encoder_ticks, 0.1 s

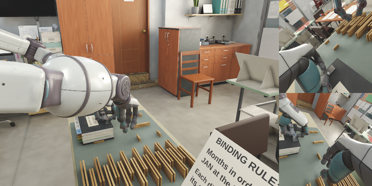R joints 89 20 -102 82 84 -34 3, 712 145 937, -3 6 -100, 48 87 4, 14, tips 21 41 153, 33 75 154, 9 75 154. L joints 41 66 -59 114 25 -55 63, 600 343 864, 5 2 -100, -100 -4 -5, 8, tips 25 -36 133, 27 -75 135, 9 -54 86. Torso joints 559. Base. Camera 751 -589 1351, 2 94 -34, 100 -2 -2
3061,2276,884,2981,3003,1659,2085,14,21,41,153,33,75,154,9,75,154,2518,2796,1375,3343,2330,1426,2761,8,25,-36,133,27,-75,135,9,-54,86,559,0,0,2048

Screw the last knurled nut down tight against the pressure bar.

3062,2276,884,2981,3003,1659,2086,14,21,41,153,33,76,154,9,75,154,2554,2828,1338,3311,2463,1582,2543,0,26,-52,126,30,-58,127,9,-54,82,559,0,0,2048
